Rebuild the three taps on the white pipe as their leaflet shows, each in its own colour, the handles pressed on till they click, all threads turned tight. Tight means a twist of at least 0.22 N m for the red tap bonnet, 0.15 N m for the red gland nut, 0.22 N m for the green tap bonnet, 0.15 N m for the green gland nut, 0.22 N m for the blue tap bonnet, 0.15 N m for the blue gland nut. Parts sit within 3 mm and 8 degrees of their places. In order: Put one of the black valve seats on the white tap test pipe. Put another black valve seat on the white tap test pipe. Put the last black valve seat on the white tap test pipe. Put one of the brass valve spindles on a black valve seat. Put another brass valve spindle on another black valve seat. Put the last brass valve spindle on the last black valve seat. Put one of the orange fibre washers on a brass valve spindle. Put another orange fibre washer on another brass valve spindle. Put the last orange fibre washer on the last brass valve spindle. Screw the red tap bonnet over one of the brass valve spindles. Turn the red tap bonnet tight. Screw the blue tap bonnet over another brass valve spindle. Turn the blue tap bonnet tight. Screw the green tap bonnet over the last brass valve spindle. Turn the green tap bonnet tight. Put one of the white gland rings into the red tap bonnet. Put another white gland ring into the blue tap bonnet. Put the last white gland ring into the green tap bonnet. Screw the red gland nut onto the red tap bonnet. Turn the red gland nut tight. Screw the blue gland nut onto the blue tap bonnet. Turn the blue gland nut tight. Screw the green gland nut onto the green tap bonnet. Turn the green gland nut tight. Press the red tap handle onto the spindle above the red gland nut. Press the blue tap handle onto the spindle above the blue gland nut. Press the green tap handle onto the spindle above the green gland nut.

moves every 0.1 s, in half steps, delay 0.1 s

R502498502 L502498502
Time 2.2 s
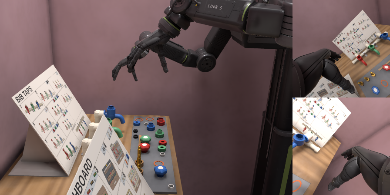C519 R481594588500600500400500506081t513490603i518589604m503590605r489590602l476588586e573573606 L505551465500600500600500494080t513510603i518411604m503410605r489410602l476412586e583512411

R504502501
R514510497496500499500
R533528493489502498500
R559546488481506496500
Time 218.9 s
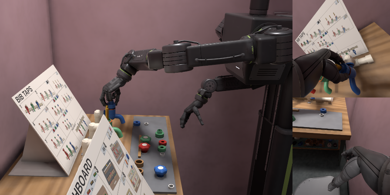C519 R560647582508584446412531536081t513490603i518589604m503590605r489590602l476588586e651587599 L469609546501600500595499532027t514481604i520442605m504441605r492467551l483467547e529548489

L502500498500644502500t500470489r500500498l500500498
L502500500502644502500
L502500498502638502500
L500498498504634501500
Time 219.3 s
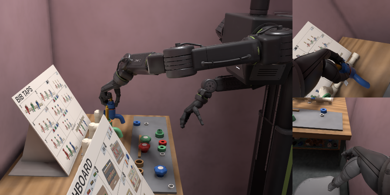C519 R560646582508584447412531536081t513490603i518589604m503590605r489590602l476588586e651587599 L469609546502600498590498456027t514481604i521442606m504440605r492467549l482467544e529548474

L498498498504630501500t502471490r500499499l500499499
L498498498504628501500
L498498500506624501500
L502498502506596501500
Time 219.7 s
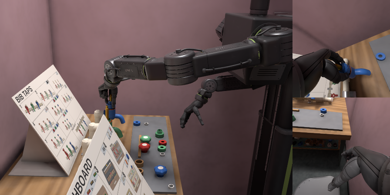C519 R560646582508584447412531536081t513490603i518589604m503590605r489590602l476588586e651587599 L469609546501600497545497411027t514481604i521442606m505441605r492466548l482467544e530553476

L502500502506558501500t498475492i497515495m500510496r499499499l500499500
Lt498489498i499506499m500504499r500499500
L502500500502506500500t499500500i500499500m500499500r500501500l500501500
L500500500500470500500t500501500i500499500m500498500r500501500l500501500e499496453
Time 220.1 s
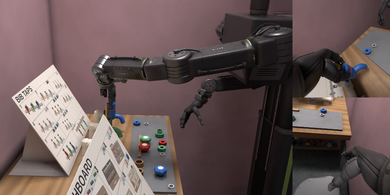C519 R560646582508584447412531536081t513490603i518589604m503590605r489590602l476588586e651587599 L469609546500600499497499400027t516481605i521441606m505441605r492465548l482466543e530554489

L500500498500430500500t500501500i500498500m500498500
L502500498500398502500t499501500i500498500m500498500
L505500497502384502500t499503499i500496499m500496500r500500501
L508498500504380501500t498502499i499496499m500498500r500500502l500500501e499460443
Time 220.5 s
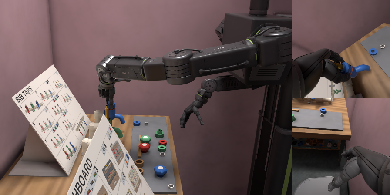C519 R560647582508584446412531536081t513490603i518589604m503590605r489590602l476588586e651587599 L468609545500600497526497403033t516484605i521438606m505439605r492466548l482467543e529553479

L509498502506374501500r500499504l500500503e499482476
L507496503506366501500t498499500i499500500m501500500r500500504l501501504e499498504
L500496502505358503500i500502500r500501503
L498496500503352504500i500502500m501502500r500500504l501500504e494504571
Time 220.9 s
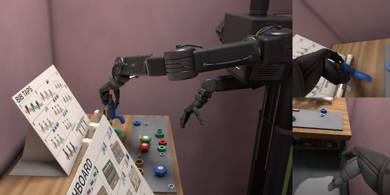C519 R560646582508584447412531536081t513490603i518589604m503590605r489590602l476588586e651587599 L469610545502600498581498442038t514486604i520435605m505437605r492466551l482467546e529548472

L498496500501350504500t499496500i500505500m500505500
L500496500499354504500t499496500i500505500e500496620
L502496500496390503500t500501500i500505500m500505500l500500501
L504496499496436503500t501501500i500505500m500499500
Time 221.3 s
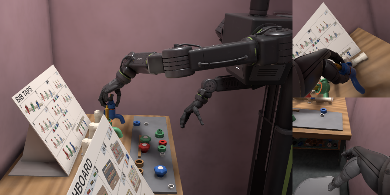C519 R560646582508584447412531536081t513490603i518589604m503590605r489590602l476588586e651587599 L469610546501600501598499520032t511484604i520440605m505440605r492466555l483467550e529549485

Li500505500
Lt501495500i499501500m500503499
Lt502484497i499507498m499509497r500500499l500500498
Lt502482496i498508497m499510497r500500497
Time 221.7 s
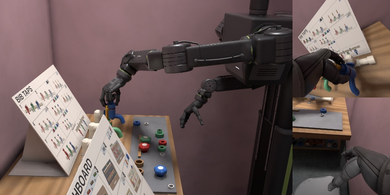C519 R560647582508584447412531536081t513490603i518589604m503590605r489590602l476588586e651587599 L469609546500600500589500546032t512486604i521442606m506439605r492466555l482467550e529549492

L504498499500520500500t502479495i498511497m499511497l501500498
L502498498500564500500t502478494i498512496m500512496l501500498
L502498498500606500500t501481496i499511497m500511497r500500498
L502498498500634500500t501480495i499512497m500511496r500500498l500500498
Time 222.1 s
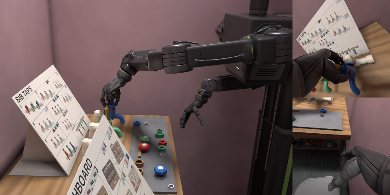C519 R560647582508584446412531536081t513490603i518589604m503590605r489590602l476588586e651587599 L469609546500600500593500536028t513483604i520442605m504441605r492466553l483467548e529549490

L504498497500644500500t501476493i498513496m500512495r500500498l500500498
L504498497502644500500t501473492i498514496m500513495r500500498
L504498497502640500500t501472491m500514495r500500498l500500498
L502498498502634502500t501473491i498515495m500514494r500500498
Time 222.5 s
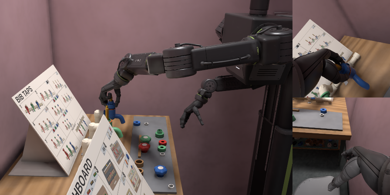C519 R560647582508584446412531536081t513490603i518589604m503590605r489590602l476588586e651587599 L469609546501600498592498461028t513482604i520442605m505441605r492466550l483467545e529548475

L500498498504630501500m500515494l500499499
L498498498504628501500
L498498498504628501500t501474491r499499499l500499499
L500498500506606501500
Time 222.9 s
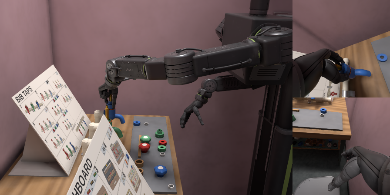C519 R560646582508584447412531536081t513490603i518589604m503590605r489590602l476588586e651587599 L469609546501600497542497409027t514482604i520442605m505442605r492466548l482466544e530552475

L502500500508570500500
Lt498486497i499508498m500507498
Lt500499500i500499500m500499500r501501500l500500501
L500500498500482500500t500501500m500499500e498496470
